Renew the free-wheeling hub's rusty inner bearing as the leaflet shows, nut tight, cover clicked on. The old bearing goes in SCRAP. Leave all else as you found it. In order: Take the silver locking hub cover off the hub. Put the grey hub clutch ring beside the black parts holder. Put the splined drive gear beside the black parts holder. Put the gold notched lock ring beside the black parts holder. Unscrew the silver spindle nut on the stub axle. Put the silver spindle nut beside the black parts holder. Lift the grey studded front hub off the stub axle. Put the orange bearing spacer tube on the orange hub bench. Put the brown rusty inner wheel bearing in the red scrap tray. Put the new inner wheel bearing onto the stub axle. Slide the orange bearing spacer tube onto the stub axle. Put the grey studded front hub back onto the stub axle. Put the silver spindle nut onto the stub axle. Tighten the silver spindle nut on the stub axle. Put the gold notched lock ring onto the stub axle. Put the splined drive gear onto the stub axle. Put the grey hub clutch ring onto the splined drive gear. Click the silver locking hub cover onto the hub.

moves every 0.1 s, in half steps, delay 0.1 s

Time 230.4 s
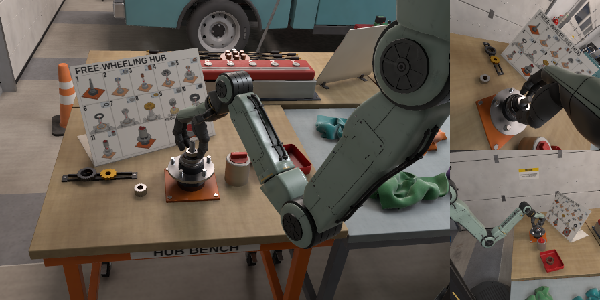C534 R490662489500600501424500565042t518525648i531586650m508586650r487549576e556643408

R500500500498466501500t501506500i500497500m500495500
Rt501506500i500497500
R500500500500502500500t500505500i500497500m500495500
R500500500500504500500t500504500i500497500m500495500
R500500500500506500500t500499500i500497501m500495500
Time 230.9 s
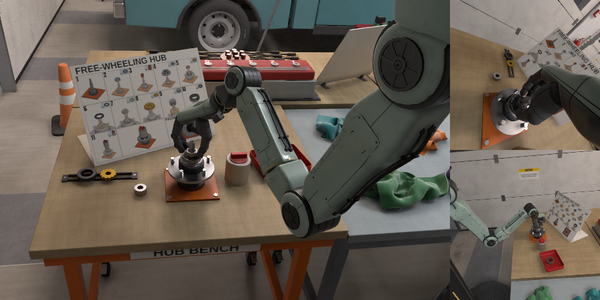C534 R491662489500600500412500548032t520531649i530583649m508581650r487548580e556642410

R500500500500510500500i500497501m500495500
R497500499500528500500i500496500m500501500
R497500499500550500500i500494500
R499500498500558500500i500494500
R499500498500558500500i500497500
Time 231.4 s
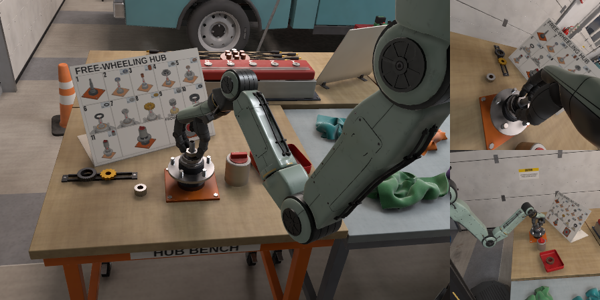C534 R490662489500600500425500566030t519529649i530578650m508579650r487548580e556643407

R502500499500556500500t501515497i499494498m500492498r500501498
R503500501502556499500t503529492i498488495m499486495r500500496
R503500501501556497500t504537486i497482493m499481492
R504500500499556498500t505533488i497484494m499483493r500500496
R503500501500558500500t506525492i498488496m500486494r500500497
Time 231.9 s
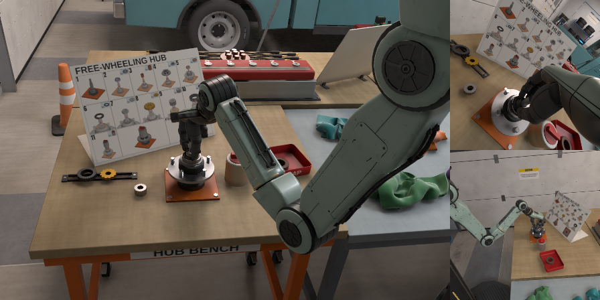C534 R490662489500600500471500596023t517534648i531575650m508578650r487548577e552644402

R501500502499558498500t508525492r500500497
R500500500499536498500t510529490i498487495m499483492r500500497
Rt512532488i497485495m498482492r500500497
Rt514534487i497485494m498481491r500501497
Rt515534487r500501497
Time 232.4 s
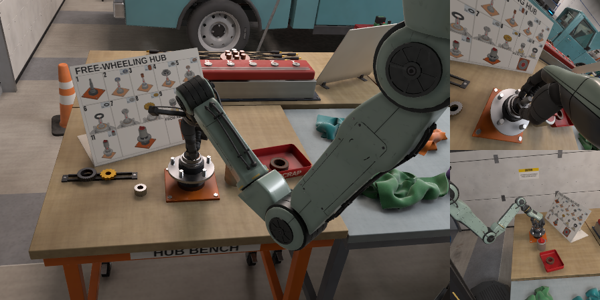C534 R491662489500600501509499600022t512535647i531574649m508578650r487548571e547643403

Rt512526492i497488496m499486494
R498498501498504501500t504509498i499496499m500495498r500499501
R498500501498500501500t499499500i499500500m501501500
R498500501500474500500
R498500501499448498500t500499500i500501500m501502500
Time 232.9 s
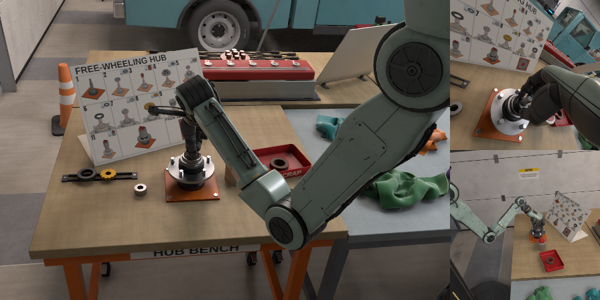C534 R491662489500600500508500600023t512534648i532575649m507578650r487548570e547643403

R500500500498438501500t501500500i500501500m500502500
R502500499498438501500t501498500i500503500m500504500
R502500499500438500500t503494500i500508500m500506500r500500503
R500500500501438502500t505492500i499509500r500500506
R503500501501438502500t505496501r500500506
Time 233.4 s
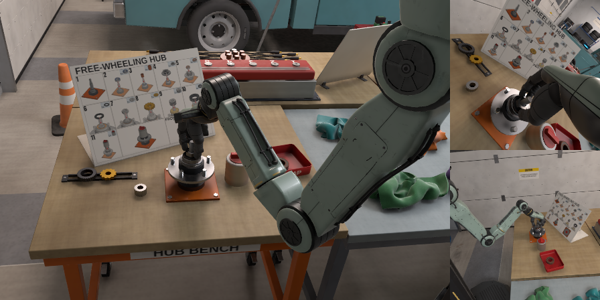C534 R490662489501600500449500586034t514529648i532581650m508584650r487548572e555644404

R503500501498438501500t504499501i499502500r500500505
R500500500498436501500
R500500500498432501500r500500502
R500500500498428501500
R500498500498430501500t501503500i500499500m500498500
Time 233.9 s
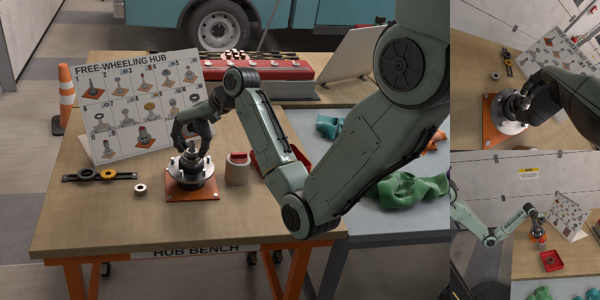C534 R490662489501600500411500545040t519527649i530585650m508585650r487548579e555642411

R500500500498458501500t501506500i500496500m500494500
hold
R501500497500502500500t500505500i500496500m500494500
R501498497500506500500t500504500i500496500m500494500
R500500500t500504500i500496500m500499500
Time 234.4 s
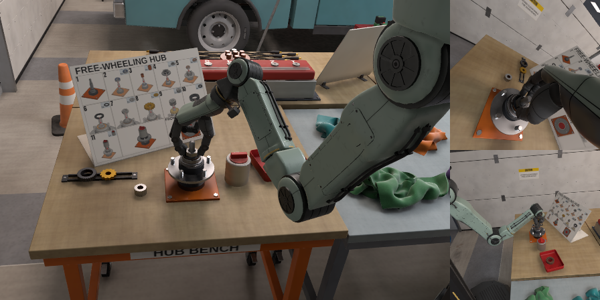C534 R491662489500600501401500515028t519533649i530581650m508579650r487548579e554639418

R500502500500508500500t500499500i500496500
R500500500500534500500t500501500i500501500m500497499
R500500500500558500500t501515496i499495498m500491497r500501499
R499500498500564500500t503529490i498488496m499485494r500500497
R499500498500562500500t506539484i498483494m499480491r500500496
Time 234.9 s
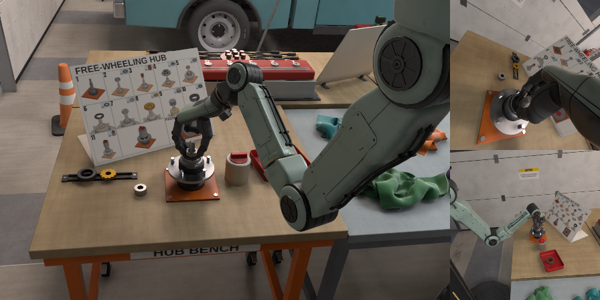C534 R491662489500600500411500545025t517534649i530578649m508578651r487548579e555642410

R497500499500558500500t509537485i498485495
R497500499502556499500t512536486m499478490r500500497
R500498500502556499500t516536486r500500497
R501498502499556498500t518536486r500500497
R501498502499556498500t521536486i497487496m498477489r500500497
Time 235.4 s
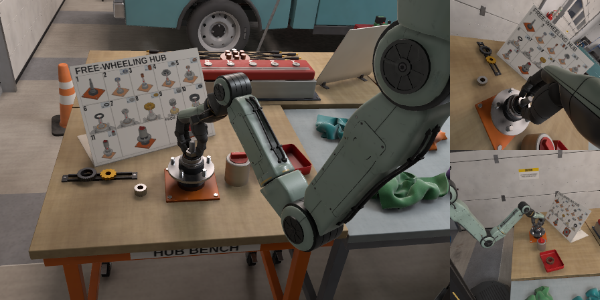C534 R490662489499600500447499585020t506537647i531574648m509579651r487548573e555644403

R503498501499554498500t525536486r500501497
R499498498499534498500t517534487m498481491r500501497
R486498492t514530488i498483495m498484493
R482498492m499493498r499501498
hold
